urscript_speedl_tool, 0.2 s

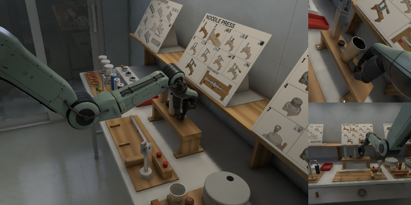R 134 600 979, 0 100 0, 61 -1 79, 15, tips 19 32 149, 21 80 150, 8 53 84, -14 50 74. Camera 746, 1 49 87, 100 -2 0

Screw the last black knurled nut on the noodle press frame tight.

speedl(in_tool([0.000, 0.000, 0.000, 0.00, 0.00, 0.00]), a=5)
rq_move(229)
set_thumb([-0.064, 0.024, 0.001])
set_index([0.058, -0.023, 0.000])
set_middle([0.000, 0.000, 0.000])
set_ring([0.000, 0.000, 0.000])
